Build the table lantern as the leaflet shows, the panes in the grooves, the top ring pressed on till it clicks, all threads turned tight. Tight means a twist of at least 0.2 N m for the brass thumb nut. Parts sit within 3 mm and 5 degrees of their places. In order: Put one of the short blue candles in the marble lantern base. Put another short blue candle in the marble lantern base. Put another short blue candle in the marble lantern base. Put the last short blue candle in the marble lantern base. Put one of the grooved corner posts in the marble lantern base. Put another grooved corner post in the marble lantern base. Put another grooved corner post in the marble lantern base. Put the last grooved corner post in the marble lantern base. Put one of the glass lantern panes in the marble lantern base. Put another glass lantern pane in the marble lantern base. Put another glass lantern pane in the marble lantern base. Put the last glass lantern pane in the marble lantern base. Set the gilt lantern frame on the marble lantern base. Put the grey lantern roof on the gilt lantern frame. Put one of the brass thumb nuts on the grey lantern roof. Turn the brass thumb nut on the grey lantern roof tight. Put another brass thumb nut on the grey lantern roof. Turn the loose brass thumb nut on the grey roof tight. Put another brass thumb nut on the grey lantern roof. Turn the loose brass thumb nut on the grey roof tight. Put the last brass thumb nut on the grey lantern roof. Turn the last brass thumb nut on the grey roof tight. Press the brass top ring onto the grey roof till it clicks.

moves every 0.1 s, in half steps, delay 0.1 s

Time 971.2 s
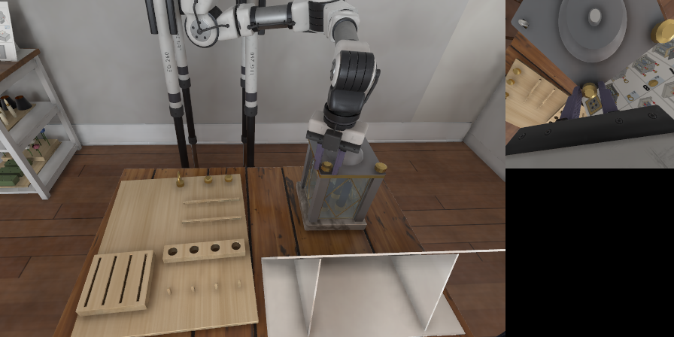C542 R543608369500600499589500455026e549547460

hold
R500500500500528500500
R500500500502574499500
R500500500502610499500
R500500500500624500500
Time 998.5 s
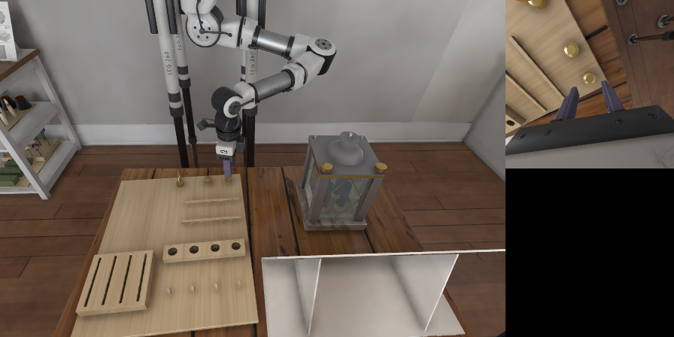C542 R483648411499600500518500598043e551580470

hold
hold
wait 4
R497522502501500502500
R494542501
R494552501501500502500
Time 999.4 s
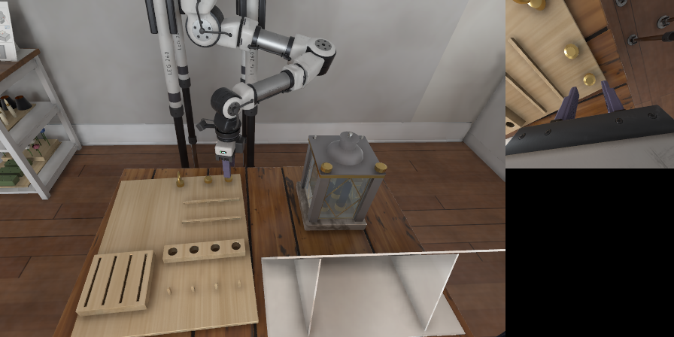C542 R483650411499600500518500598043e551581470

R497546499
R498528501
R500510500
hold
R500500500500500500460
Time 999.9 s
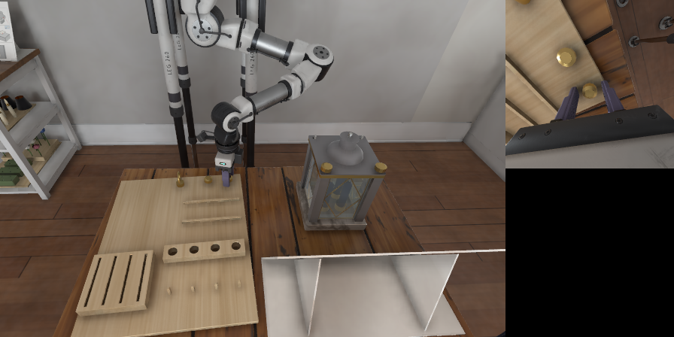C542 R482659411498600501518500598043e550585470

R500500500500500500460
R500500500500500500460
hold
hold
R500500500500500500470
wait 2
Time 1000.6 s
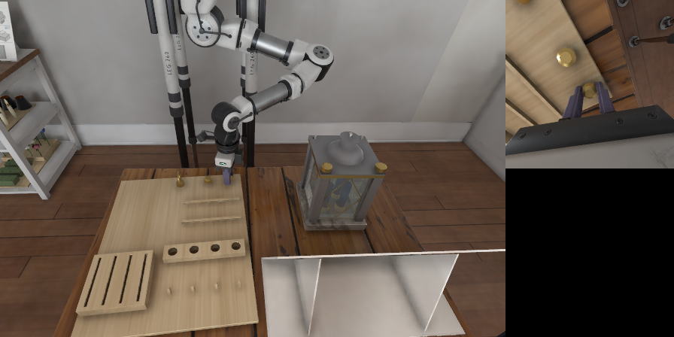C542 R482659411498600501518500598025e550585470

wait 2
R502474499500496500500e502496503
R504450500500492500500e504486507
R513442499500478500500
R522450498502462499500
R532456495502442499500
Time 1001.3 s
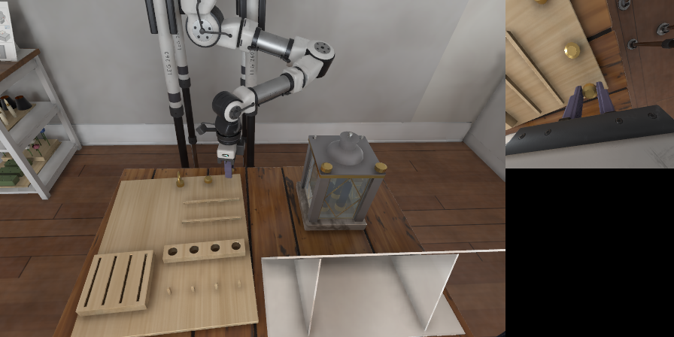C542 R483650411498600501507500600025e551582471

R539456495500426500500
R544456494500418500500e503502536
R544456494500418500500
R544458494502418499500
R544458494502416499500
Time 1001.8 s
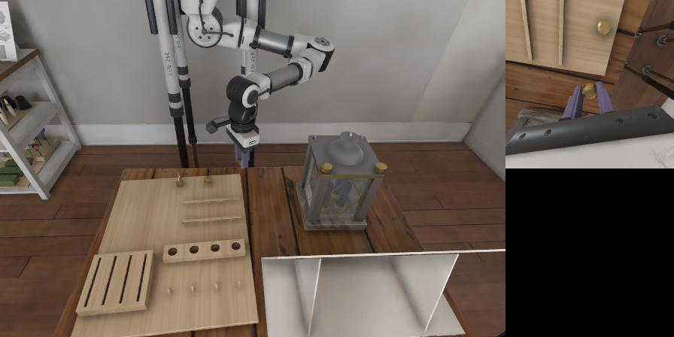C542 R493639409498600501445498583025e552581479

R544456494502416499500
R546456495500416500500e499496522
R545456493499418498500
R544458494502418499500
R544456494502416499500e507444512
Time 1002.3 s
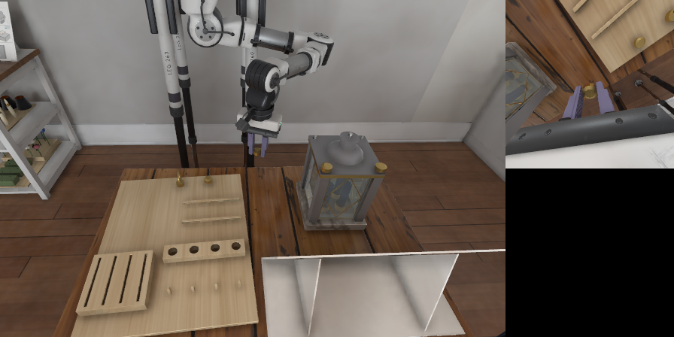C542 R505628408498600500403498525025e552579484

R544456494500416500500e506438513
R544454494499418498500
R544456494499418498500
R545458493502416499500
R545458493500416500500
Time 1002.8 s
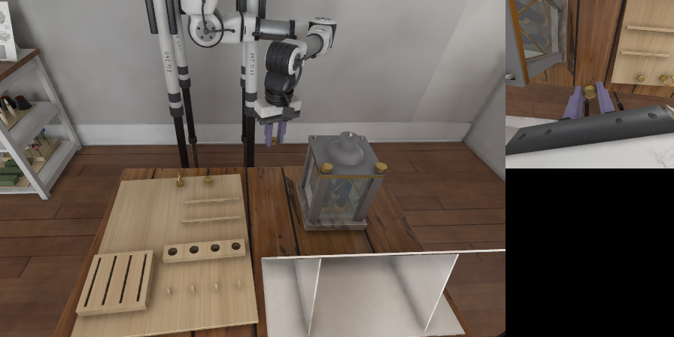C542 R516616406499600500412499453025e553569488

R544456494500416500500
R542456495500418500500e498452508
R544456494502418499500e497434511
R545456493501418497500e495438508
R544456494499416498500
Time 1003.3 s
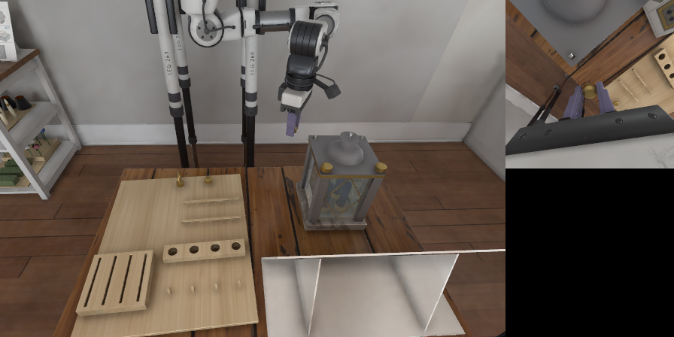C542 R527605404499600501466500406025e553558490

R542456493500416500500
R542456493500418500500
R541458494500420500500
R536468497499430498500
R530482496499444498500
